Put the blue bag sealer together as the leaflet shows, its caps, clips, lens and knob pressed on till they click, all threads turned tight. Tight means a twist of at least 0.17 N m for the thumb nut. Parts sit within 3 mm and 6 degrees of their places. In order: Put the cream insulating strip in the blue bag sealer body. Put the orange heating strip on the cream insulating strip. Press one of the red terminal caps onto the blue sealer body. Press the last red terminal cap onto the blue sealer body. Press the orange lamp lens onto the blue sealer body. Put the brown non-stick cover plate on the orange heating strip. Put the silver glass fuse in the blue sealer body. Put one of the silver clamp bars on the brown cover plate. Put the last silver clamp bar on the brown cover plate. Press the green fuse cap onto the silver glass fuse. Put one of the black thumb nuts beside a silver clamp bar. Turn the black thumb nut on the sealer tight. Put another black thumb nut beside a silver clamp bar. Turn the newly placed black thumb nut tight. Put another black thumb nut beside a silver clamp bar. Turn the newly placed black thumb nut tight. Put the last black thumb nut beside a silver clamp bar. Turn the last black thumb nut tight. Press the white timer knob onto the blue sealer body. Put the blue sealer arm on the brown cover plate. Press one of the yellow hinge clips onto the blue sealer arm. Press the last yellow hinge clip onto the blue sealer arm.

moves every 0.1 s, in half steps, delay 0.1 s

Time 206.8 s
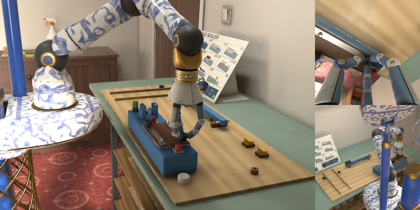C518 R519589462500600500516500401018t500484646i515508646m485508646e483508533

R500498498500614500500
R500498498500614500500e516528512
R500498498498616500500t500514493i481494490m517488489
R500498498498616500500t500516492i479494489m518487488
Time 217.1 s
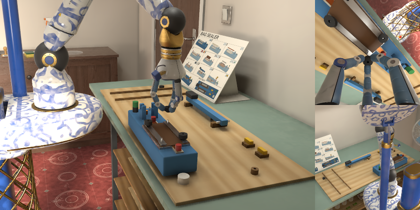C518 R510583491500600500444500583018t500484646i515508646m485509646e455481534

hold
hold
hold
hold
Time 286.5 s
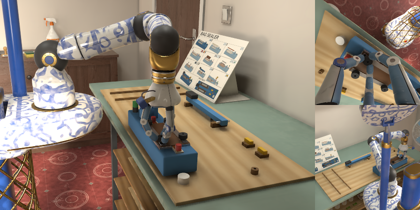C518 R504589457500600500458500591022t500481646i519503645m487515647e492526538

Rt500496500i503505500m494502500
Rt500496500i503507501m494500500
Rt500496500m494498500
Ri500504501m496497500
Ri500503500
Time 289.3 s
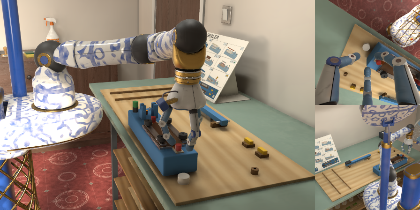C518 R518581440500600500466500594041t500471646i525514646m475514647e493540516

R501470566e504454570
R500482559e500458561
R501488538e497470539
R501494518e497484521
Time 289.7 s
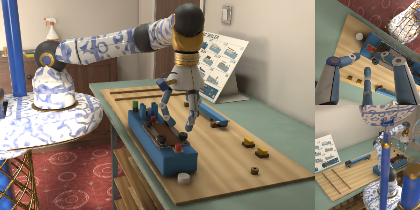C518 R518576452501600500467500594041t500471646i525514646m475514647e493532528

hold
hold
R500500500
hold
R500500500500498500500
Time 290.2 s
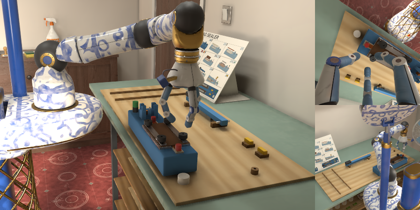C518 R518575453500600500467500594041t500471646i525514646m475514647e493532529

R498502502502494502500
R497504505503488504500
R495506509505482503500
R493508511507476505500e496490503
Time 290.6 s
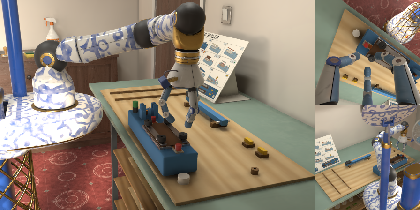C518 R517576454498600502459498591041t500471646i525514646m475514647e493531529

R490508514509468505500e496484501
R488510516511462507500e496484499
R489512520513456506500e496486499
R489512520515450506500e494484497
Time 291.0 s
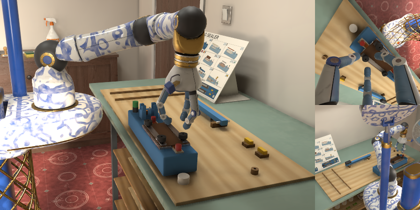C518 R515578458493599508437489577041t500471646i525514646m475514647e492528529

R487512520517444506500e494482497
R485514520519438505500e493480495
R482514519521432503500e493480493
R482514517522428501500e491480491
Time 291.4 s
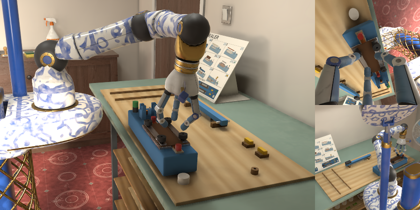C518 R512581462484597516411479541041t500471646i525514646m475514647e491524528

R482512515526424498500e490480487
R482512513527420494500e490478483
R481512507529418492500e487476482
R482512504531414488500e487476480
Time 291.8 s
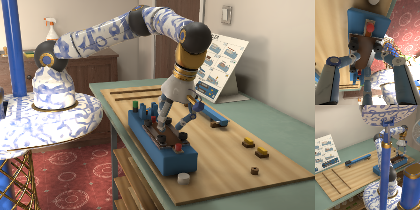C518 R508584465476594523404480482041t500471646i525514646m475514647e488520525

R482512502532410485500e487476478
R484510502532408483500e485476478
R486510504534406481500e483476478
R488512504535402479500i504501502e483476478
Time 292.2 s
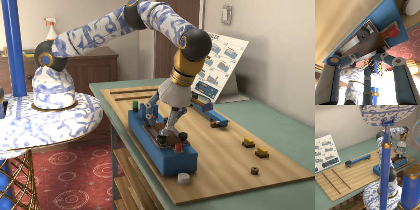C518 R504585465471592526435501424038t500471646i520514644m475514647e485514520

R490512503537398477500i506500503e483476476
R492512503539396476500i509500504e483478476
R494510501539396474500i513501505e480480474
R496508501539396472500i515500505e480478474
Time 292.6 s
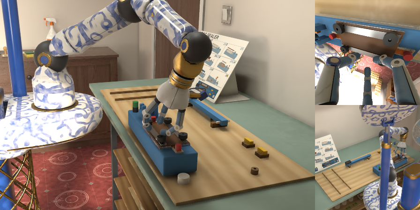C518 R502587466467591526505529405040t500471646i524514647m475514647e481509516

R497498494536396471500i502500500e476476473
R498496486534396469500i498500499
R502498484532398469500
R501498482530400468500
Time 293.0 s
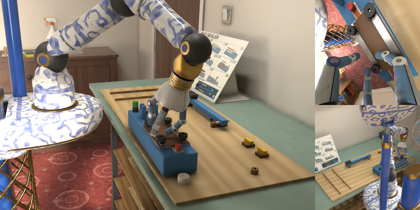C518 R502587463468592524573540444042t500471646i526515647m475512646e476504511

R503498477528402468500
R507496475526404468500m501504500
R511496474522404469500m501509501
R509496477518408469500m501510502e466478472
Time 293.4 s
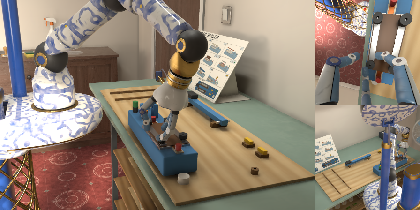C518 R503586458473594520596524512041t500471646i526515647m475511646e471501505

R505492477516410470500e464476475
R507486475512414472500m500500501e467478478
R509486477509416475500m500498500
R509486479507420477500
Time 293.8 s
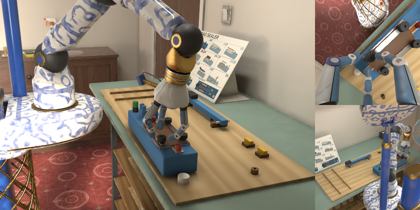C518 R505584453482597514572504569042t500471646i526515647m475516647e464496501

R509484479505424477500
R509482479501428480500
R509482481499432482500
R508482483498438484500
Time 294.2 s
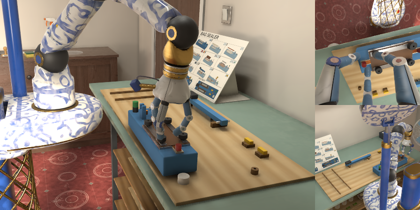C518 R507581448490599508527495596042t500471646i526515647m475515647e459493498

R508484485498444486500
R508484487496450488500
R508484487495456491500
R507486489495462493500
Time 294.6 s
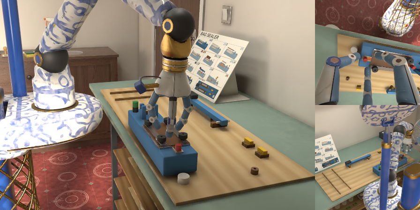C518 R509577445496600503490497599042t500471646i526515647m475515647e455491498

R505488491497468494500
R505490493497474494500
R503492495497482496500e487494494
R502494498498488498500
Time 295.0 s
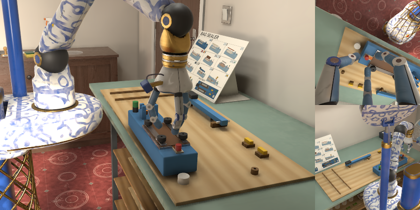C518 R510575444499600500470499596042t500471646i526515647m475515647e453490497

hold
hold
hold
hold
R500486500500506500500
